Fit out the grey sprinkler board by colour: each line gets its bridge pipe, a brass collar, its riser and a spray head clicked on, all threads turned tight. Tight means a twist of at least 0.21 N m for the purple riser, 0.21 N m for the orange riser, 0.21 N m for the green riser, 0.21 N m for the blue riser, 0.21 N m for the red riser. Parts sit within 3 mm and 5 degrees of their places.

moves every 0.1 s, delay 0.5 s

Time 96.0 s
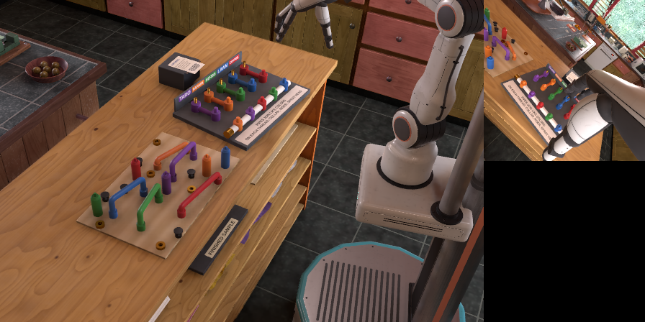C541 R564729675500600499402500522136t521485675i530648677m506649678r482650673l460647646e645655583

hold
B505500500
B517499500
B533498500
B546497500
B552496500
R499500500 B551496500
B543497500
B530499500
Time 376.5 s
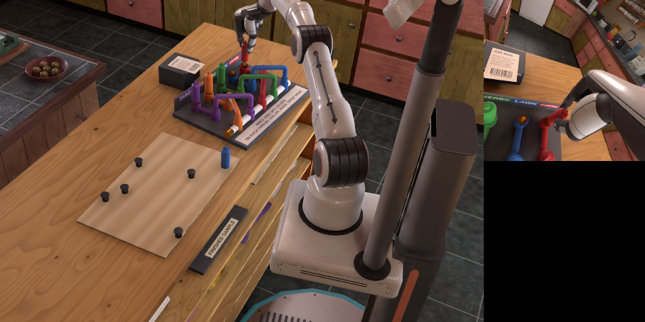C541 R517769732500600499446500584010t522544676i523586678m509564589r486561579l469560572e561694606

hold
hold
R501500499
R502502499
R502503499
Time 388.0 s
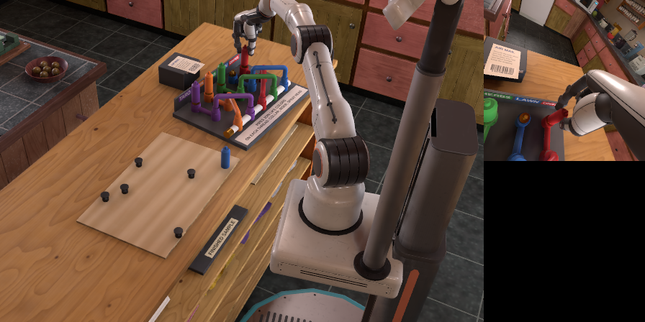C541 R517774731500600500446500584004t509548677i535583679m509563599r486559588l469557579e561694606

Rt505499500i498500500
Rt503496499i499503499
Rt501496499i499504499
Rt494498499i505502499
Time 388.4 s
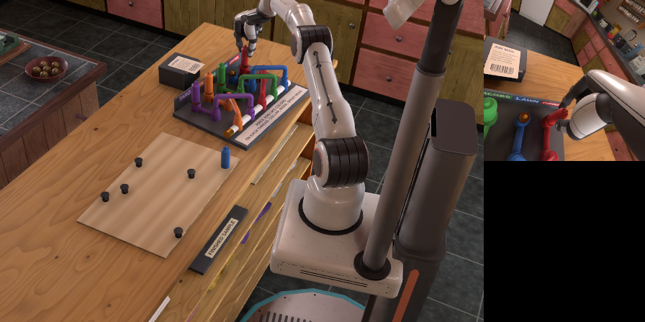C541 R517774731500600500446500584010t520544677i524587679m509563599r486559588l469557579e561694606

Rt486502500i513499500
Rt481507500i517494500
Rt484509500i514492500
Rt494509500i506491500
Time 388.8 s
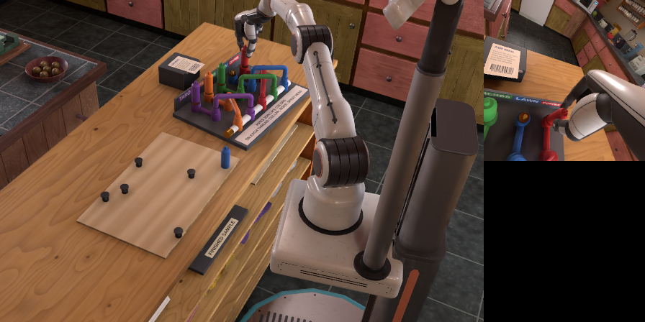C541 R517774731499600500446500584015t525540676i522590678m509563599r486559588l469557579e561694606

Rt503509500i499491499
Rt507509499i494490498
Rt508506500i495493498
Rt508505499i495494498
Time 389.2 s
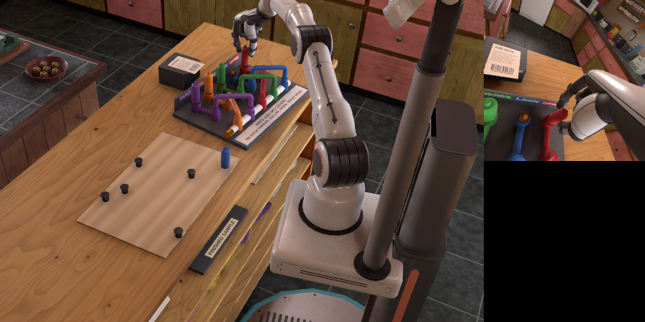C541 R517774731500600500446500584010t507544676i537587678m509563599r486559588l469557579e561694606

Rt509504499i495495498
Rt511504499i494495498
Rt511504498i493495497
Rt512505498i492495497
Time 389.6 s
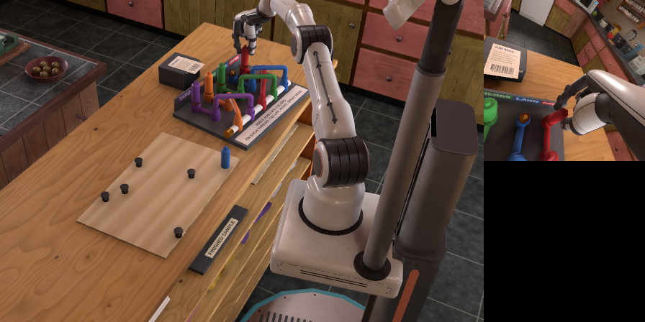C541 R517774731500600500446500584000t505551676i539580678m509563599r486559588l469557579e561694606

Rt513506498i492494497
Rt512508498i493492497
Rt510509498
Rt506500500i497500500
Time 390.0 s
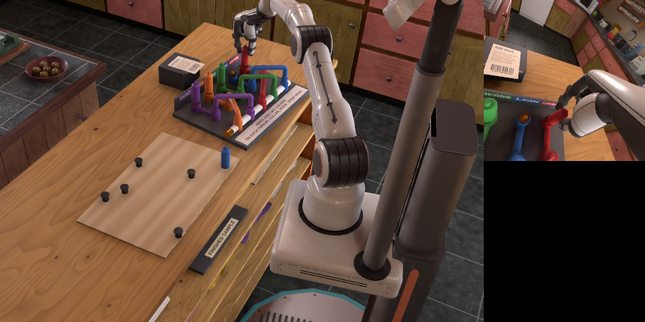C541 R517774731499600500446500584005t511547677i534584679m509563599r486559588l469557579e561694606

Rt503497499i498502500
Rt502496499i498504499
Rt497497499i502503499
Rt489500500i509500500
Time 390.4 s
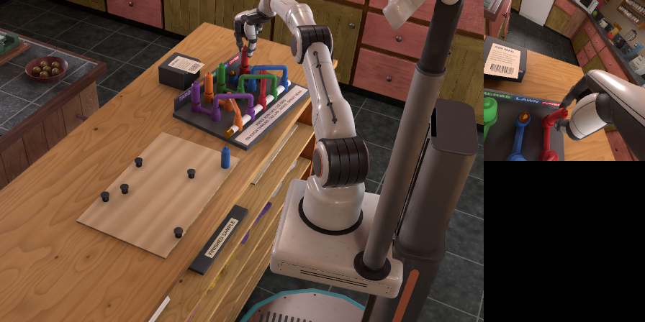C541 R517774731500600500446500584011t521544677i523587679m509563599r486559588l469557579e561694606

Rt483505500i516496500
Rt483509500i517492500
Rt490509500i510492500
Rt499509500i501491499
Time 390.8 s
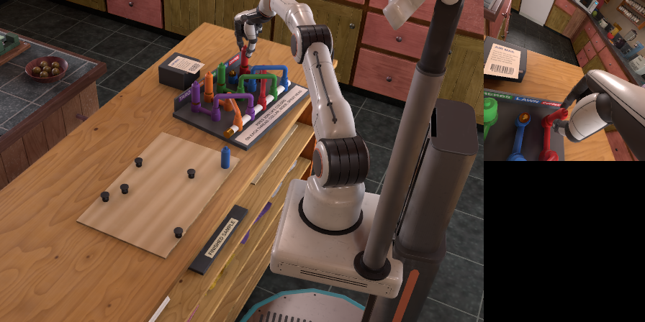C541 R517774731500600500446500584016t524540676i522590678m509563599r486559588l469557579e561694606

Rt506509499i495490498
Rt507509499i494491498
Rt507505500i495494499
Rt508504500i495495498
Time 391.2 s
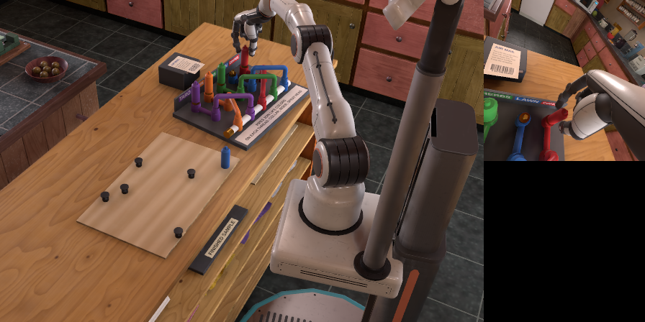C541 R517774731500600500446500584005t504547676i541584678m509563599r486559588l469557579e561694606

Rt510504499i494495497
Rt512504498i494495497
Rt513504498i493495497
R501499499t513506498i492494497
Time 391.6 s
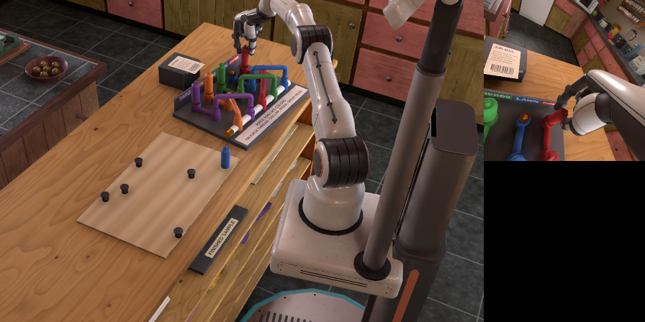C541 R516774731499600500446500584000t505551676i538580679m509563599r486559588l469557579e561694606

Rt512507498i492493497
Rt511509498i494492498
hold
Rt504499499i498501500
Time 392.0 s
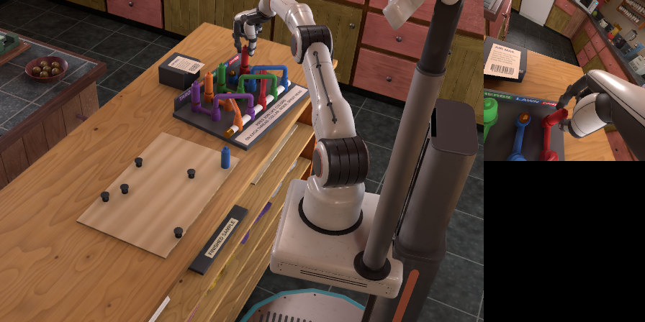C541 R517774731500600500446500584007t512546676i532585679m509563599r486559588l469557579e561694606

Rt502496499i499504499
Rt500496499i500504499
Rt493498500i506502500
Rt485503500i514498500
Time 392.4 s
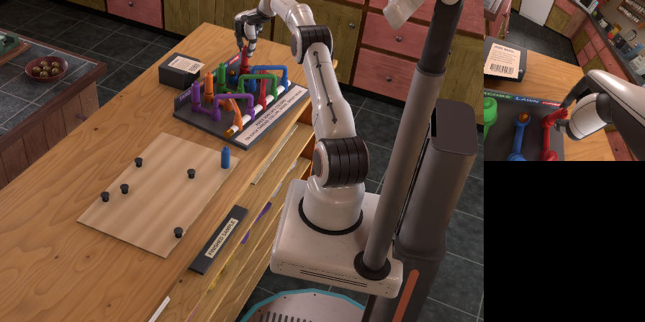C541 R517774731500600500446500584011t523543677i522587679m509563599r486559588l469557579e561694606

Rt481508500i517493500
Rt487509500i513491500
Rt495509500i504491500
Rt504509500i497491499
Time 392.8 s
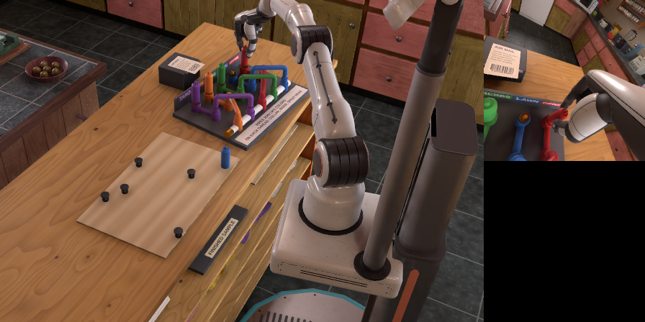C541 R517774731500600500446500584016t522539676i524591678m509563599r486559588l469557579e561694606

Rt507510499i494490498
Rt508506500i495493498
Rt508505500i495494498
Rt509504499i495495497
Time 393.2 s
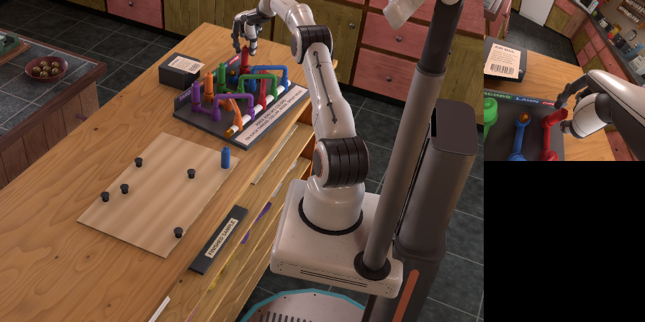C541 R517774731500600500446500584003t504548676i541582678m509563599r486559588l469557579e561694606

Rt511504498i494495497
Rt512504498i492495497
Rt513505498i491494497
Rt513506498i492493497
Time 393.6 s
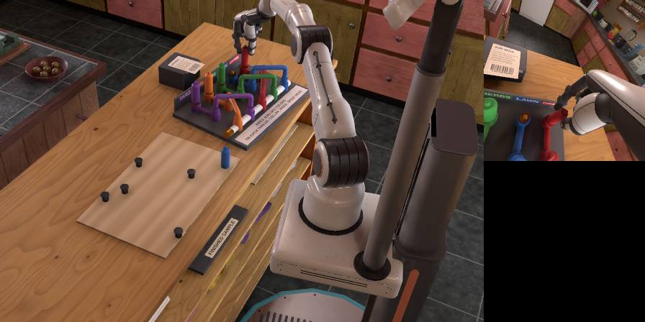C541 R517774731499600500446500584000t506550677i538581679m509563599r486559588l469557579e561694606

Rt512508497i494492497
hold
Rt505500500i498500500
Rt503497500i499503500
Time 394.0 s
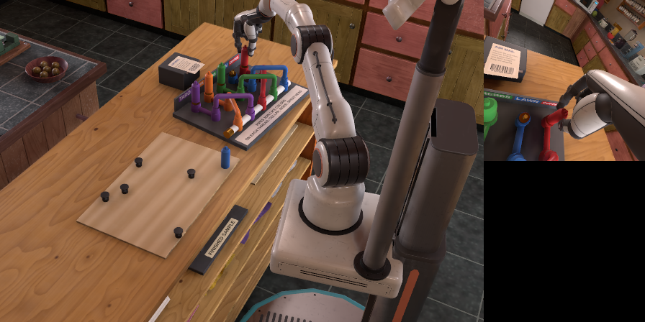C541 R517774731500600500446500584008t514545677i529586679m509563599r486559588l469557579e561694606

Rt502496500i499504500
Rt496497500i503503500
Rt487501500i511500500
Rt482506500i517495500
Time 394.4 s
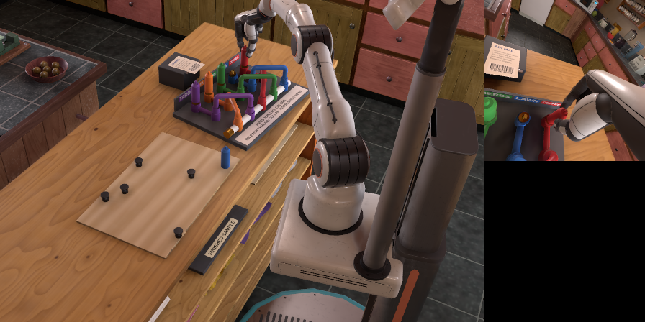C541 R517774731500600500446500584011t523543676i522587678m509563599r486559588l469557579e561694606

Rt483509500i515491500
Rt492509499i508491499
Rt501509499i500491498
Rt507510499i495491498
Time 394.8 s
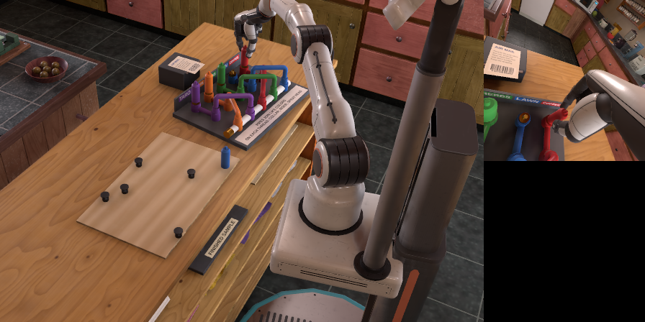C541 R517774731500600500446500584016t519539677i527591679m509563599r486559588l469557579e561694606

Rt508506500i494493499
hold
Rt508504500i495495498
Rt510504499i494495497
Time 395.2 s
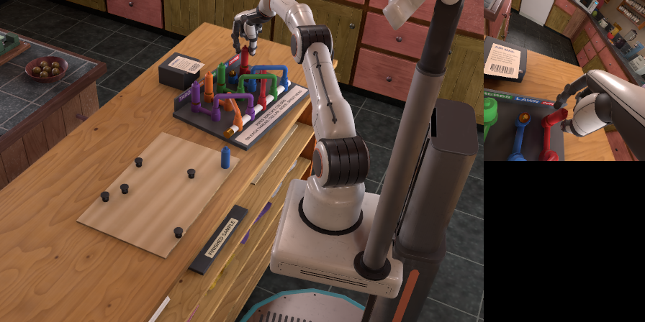C541 R517774731500600500446500584002t504549676i541581678m509563599r486559588l469557579e561694606

Rt512504498i493496497
Rt513505498i492495497
Rt513506498i492494497
Rt512508497i493492497
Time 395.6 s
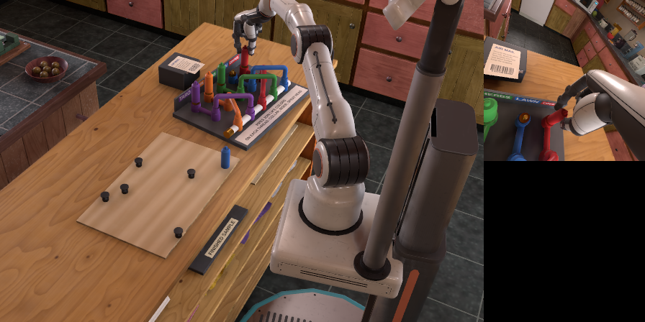C541 R516774731499600500446500584001t507550677i537581679m509563599r486559588l469557579e561694606

Rt510509497i495491497
Rt506500500i497499500
Rt504498500i499502500
Rt502496500i499504500
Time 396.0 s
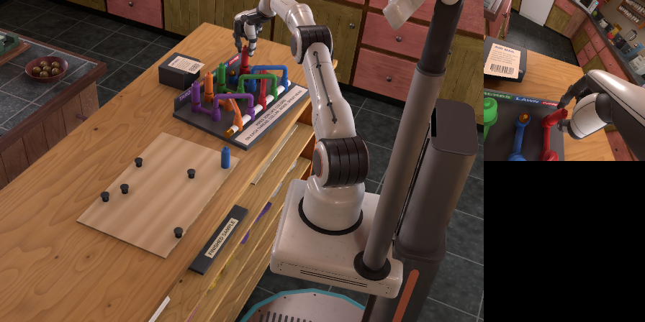C541 R517774731500600500446500584009t516544677i528586679m509563599r486559588l469557579e561694606

Rt499497499i501503499
Rt491499500i508501500
Rt484504500i515497500
Rt481508500i516492500
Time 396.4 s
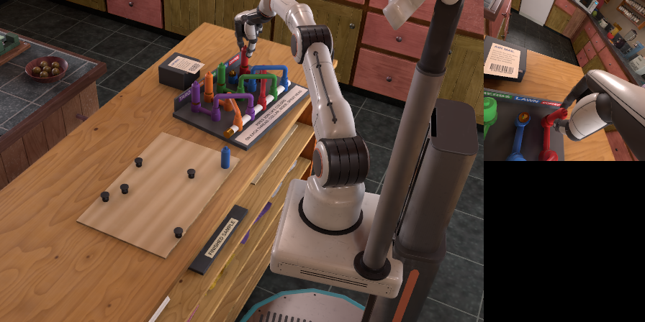C541 R517774731499600500446500584012t523542677i522588679m509563598r486559588l469557579e561694606

Rt488509500i511491500
Rt497509499i502491499
Rt505510499i497491498
Rt507509499i494491498
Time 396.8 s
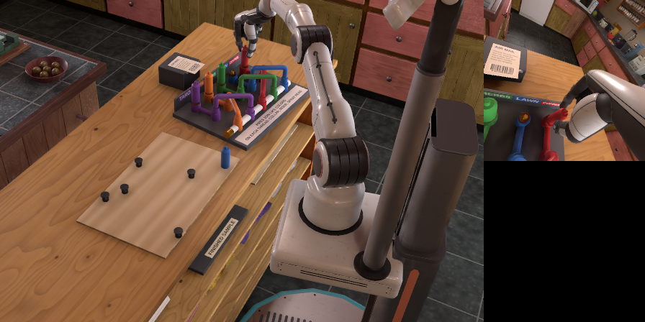C541 R517774731500600500446500584016t519540676i527591678m509563599r486559588l469557579e561694606

Rt507505500i495494498
Rt508504500
Rt510504499i495495497
Rt511504499i493495498
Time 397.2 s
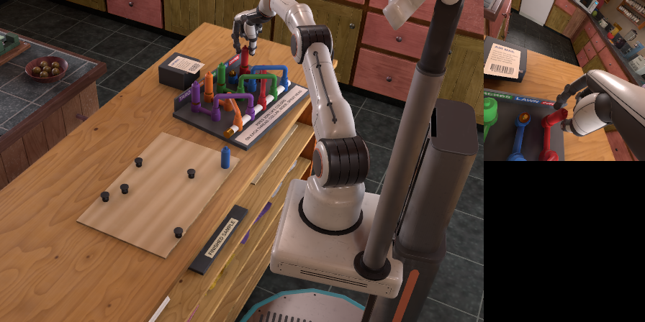C541 R517774731500600500446500584000t505551676i540580678m509563599r486559588l469557579e561694606

Rt512504498i492495497
Rt513505498i492494497
Rt513507498i492493497
R500499498t512508498i494492498
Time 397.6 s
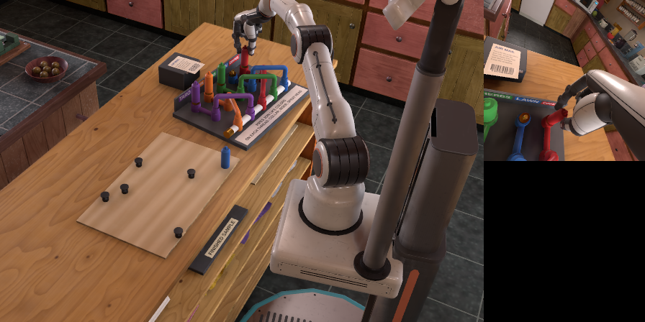C541 R517774731500600500446500584001t507550677i537581678m509563599r486559588l469557579e561694606

R500499498
Rt504499500i498500500
Rt503496499i499503499
Rt501496499i499504499
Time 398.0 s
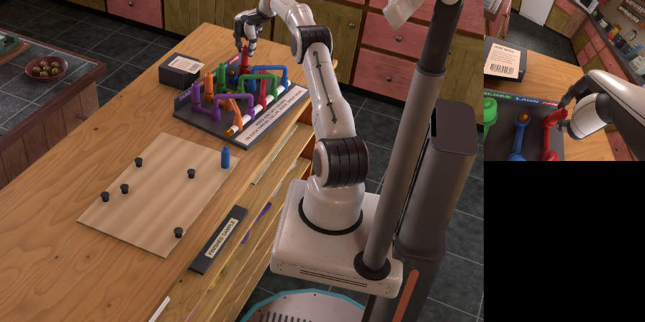C541 R517774731500600500446500584010t517544677i527587679m509563599r486559588l469557579e561694606

Rt495498500i505503500
Rt486502500i512499500
Rt481507500i517494500
Rt484509500i514492500
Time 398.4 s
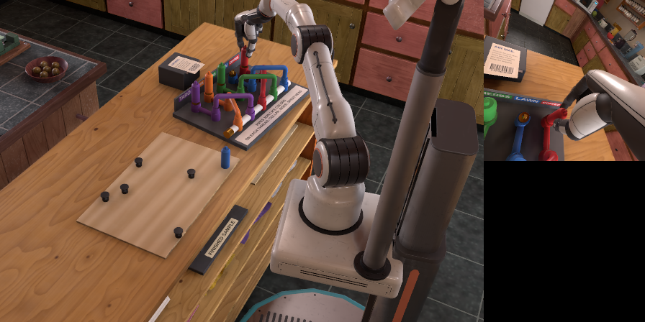C541 R517774731499600500446500584013t524542677i522588679m509563599r486559588l469557579e561694606

Rt494509500i506491500
Rt502509500i498491499
Rt507510499i494490498
Rt508506499i495493498
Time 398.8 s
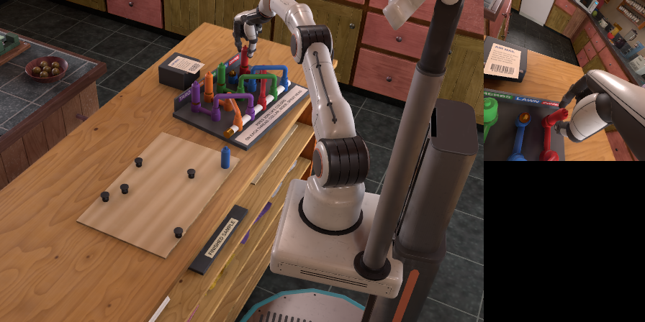C541 R516774731500600500446500584015t514541677i531590678m509563599r486559588l469557579e561694606

Rt508505499i496494498
Rt509504499i495495497
Rt510504499i494495497
Rt512504498i493495497
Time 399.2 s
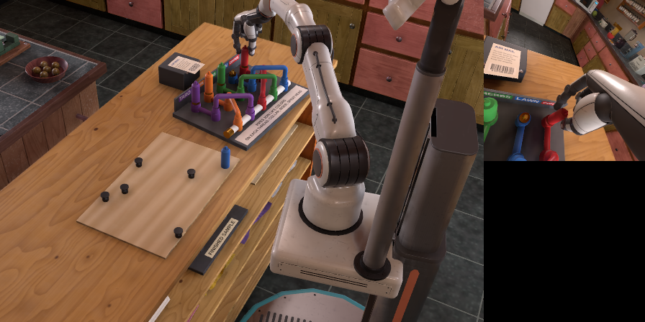C541 R517774731500600500446500584000t505551677i539580678m509563599r486559588l469557579e561694606

Rt513505498i492495497
Rt513506498i492494497
Rt512508498i493492498
Rt510509498i496491498
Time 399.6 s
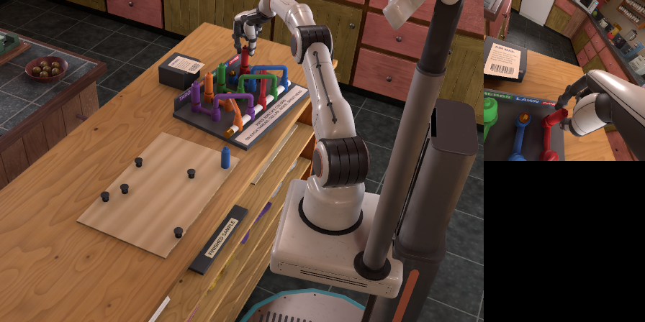C541 R516774731499600500446500584004t508548677i535583678m509563599r486559588l469557579e561694606

Rt506500500i497500500
Rt503498499i498502499
Rt502496499i499504499
Rt497497499i502503499
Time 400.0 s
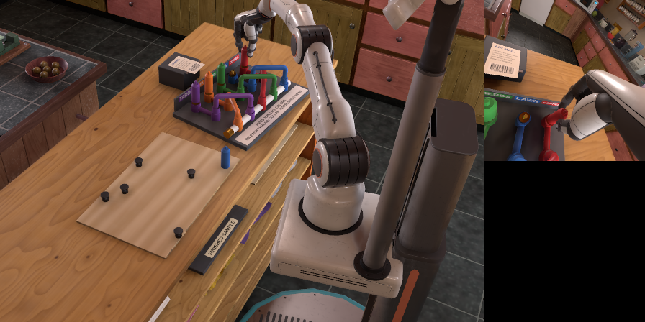C541 R517774731500600500446500584010t519544677i525587679m509563599r486559588l469557579e561694606

Rt490500500i510501500
Rt483505500i516496500
Rt482509500i516492500
Rt489509500i509491500
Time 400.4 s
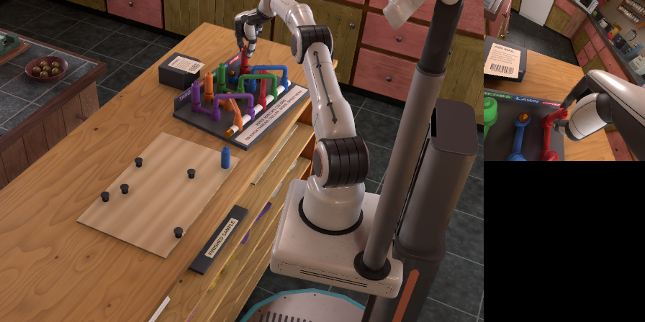C541 R517774731499600500446500584014t524541676i522589678m509563599r486559588l469557579e561694606

Rt499509500i501491500
Rt506509499i495490498
Rt508509499i495491498
Rt508505500i495494498
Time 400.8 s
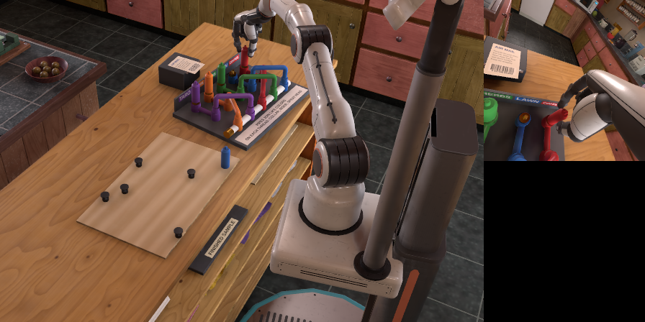C541 R516774731500600500446500584010t507544676i538587678m509563599r486559588l469557579e561694606

Rt509504500i495495498
Rt510504499i494495497
Rt511504498i493495497
Rt512504498i492495497
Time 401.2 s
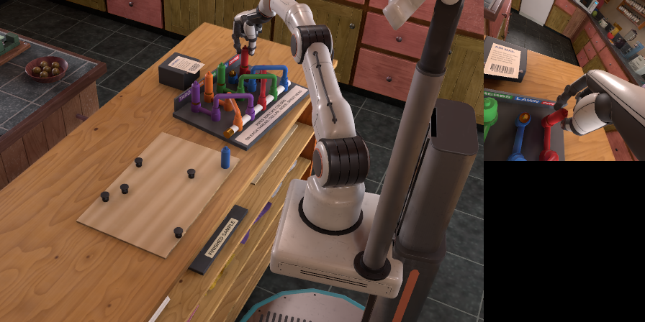C541 R517774731500600500446500584000t505551676i539580678m509563599r486559588l469557579e561694606

Rt513505498i492494497
Rt513507498i493493497
Rt511509498i495492498
Rt509509498
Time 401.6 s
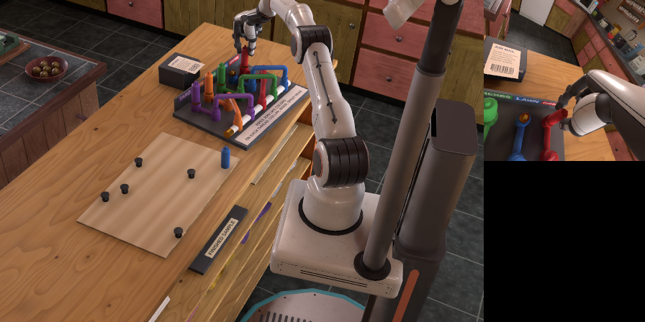C541 R517774731500600500446500584004t508548677i535583679m509563599r486559588l469557579e561694606

Rt504499500i498501500
Rt503496500i499504500
Rt500496499
Rt493498499i506502499
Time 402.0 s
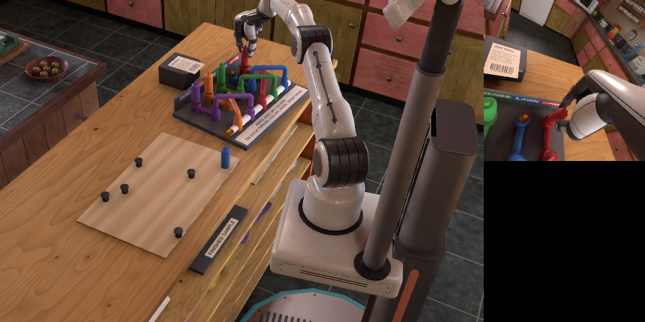C541 R517774731500600500446500584010t519544677i524587678m509563599r486559588l469557579e561694606

Rt485502500i514498500
Rt481507500i517493500
Rt486509500i513491500
Rt495510500i504491499
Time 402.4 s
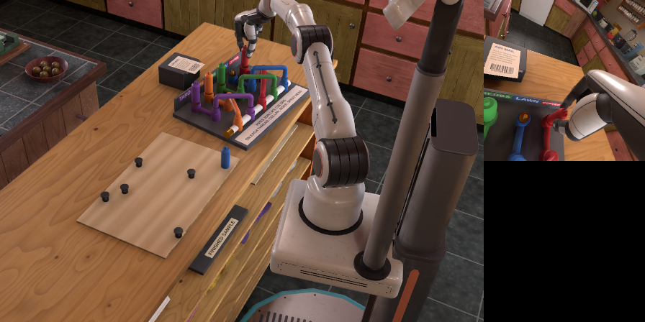C541 R516774731499600500446500584015t524540677i522590679m509563599r486559588l469557579e561694606

Rt504510499i497491498
Rt508510499i495491498
Rt508506500i495494499
Rt508504500
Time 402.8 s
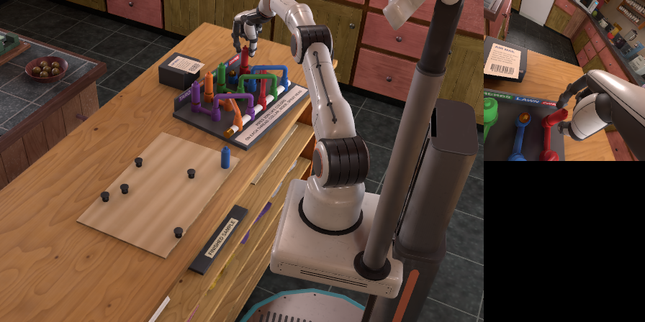C541 R516774731500600500446500584010t506544677i538586679m509563599r486559588l469557579e561694606

Rt510504499i495495497
Rt511504498i494495497
Rt512504498i492495497
Rt513505498i492495497
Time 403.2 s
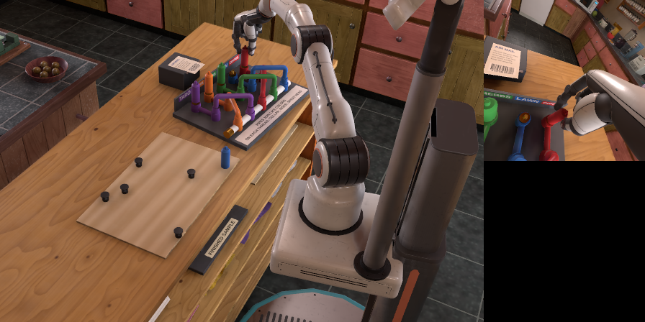C541 R517774731500600500446500584000t505551676i539580678m509563599r486559588l469557579e561694606

Rt513507498i492493497
Rt511508498i493492498
Rt510509498
Rt505500500i498500500
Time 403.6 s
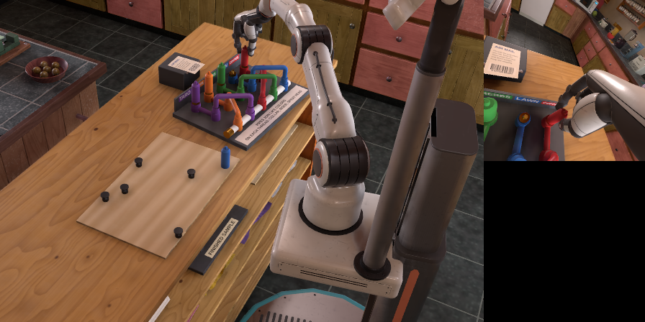C541 R517774731499600500446500584006t511546676i533584679m509563599r486559588l469557579e561694606

R500499498t503497499i499503499
Rt502496499i499504499
Rt496497499i503503499
Rt488500500i511500500
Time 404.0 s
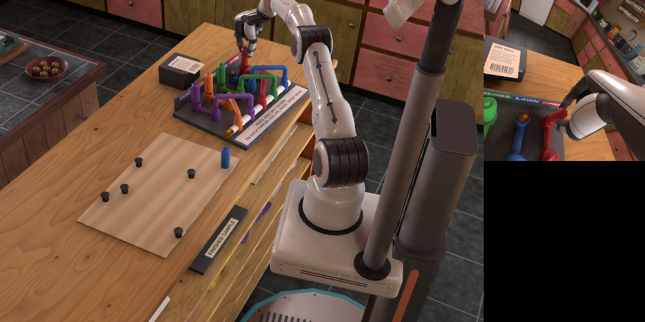C541 R517774731499600500446500584011t521543677i522587679m509563599r486559588l469557579e561694606

Rt482506500i517495500
Rt484509500i516492500
Rt492509500i508491500
Rt501509500i500491499
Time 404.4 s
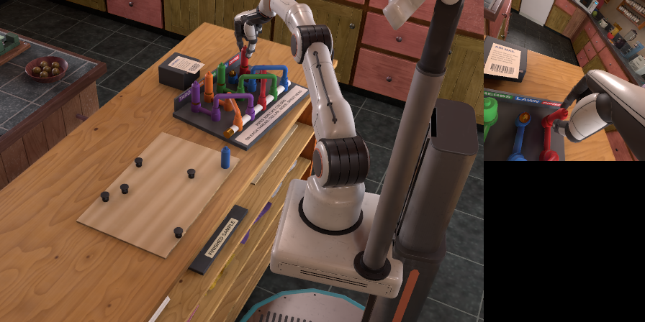C541 R516774731499600500446500584015t524540676i522590678m509563599r486559588l469557579e561694606

Rt506510499i494490498
Rt508507500
Ri495494498
Rt509505499i496495498
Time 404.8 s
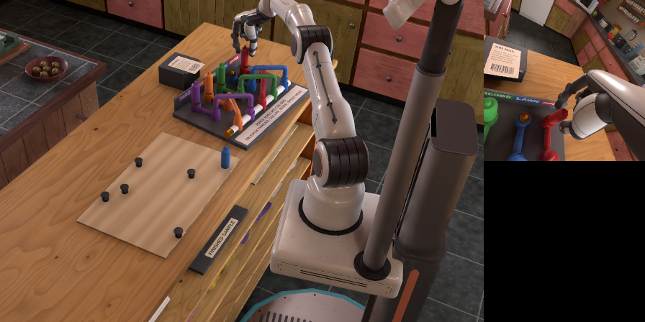C541 R517774731500600500446500584005t504547676i541583678m509563599r486559588l469557579e561694606

Rt510504499i494495498
Rt512504498i493496497
Rt512504498i491495497
Rt513505498i491494497
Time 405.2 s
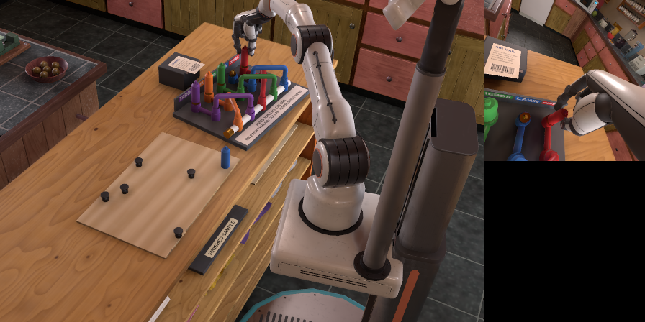C541 R516774731500600500446500584000t506550677i538580678m509563599r486559588l469557579e561694606

Rt514507498i493493498
Rt514508498i495492498
Rt510508498
R499498497500500500500t508504499i499495498
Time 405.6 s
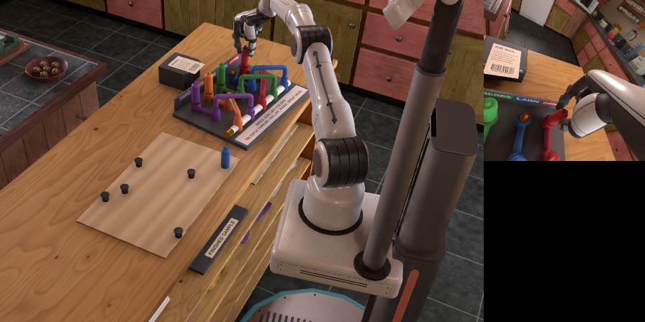C541 R516774731500600500446500584005t510547676i533584678m509563599r486559588l469557579e561694606

Rt507498500i499501499
R499498497t507495501i499505500
hold
Rt501497500i500502500
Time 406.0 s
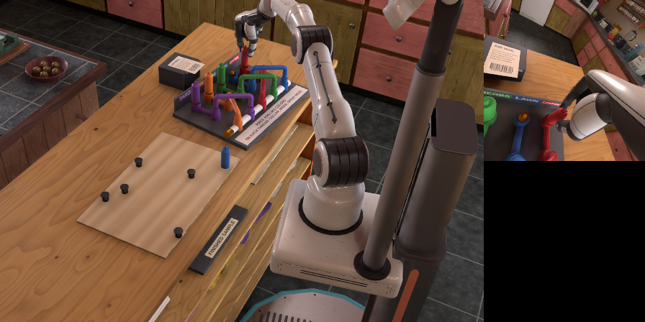C541 R517774732500600500446500584009t517545676i522587679m509563599r486559588l469557579e561695606

hold
Rt499499500i501501500
Ri500501500
Rt498501500i499501500m500499504r500499502l500499502
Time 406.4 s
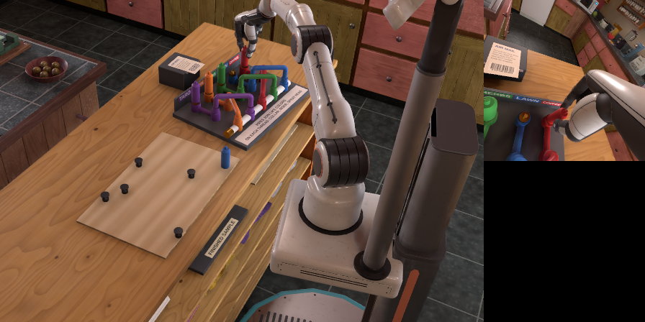C541 R517774731500600500446500584014t524541677i522590678m509563599r486559588l469557579e561694606

Ri499501500m500498506r499500503l501498504
Rt498501500i499499500m500499506r499498506l501498505
Rt499505500i500494500
hold
Rt500505500i501493500
Rt501509498i502489497m500500499r500500499
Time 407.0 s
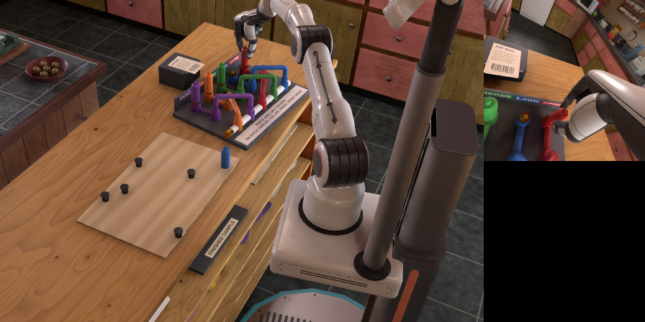C541 R517774731500600500446500584017t523539677i522591678m509563600r486559588l469557579e561694606

Rt502525492i504473490m500500496r500501496l500501497
Rt504541484i507459481m500499495r500500496l501501496
R500498499500504500500t505544481i509457479m500500495r500500496
R499498498501511500500t505545481i509455478m500500495r500500496l501501496
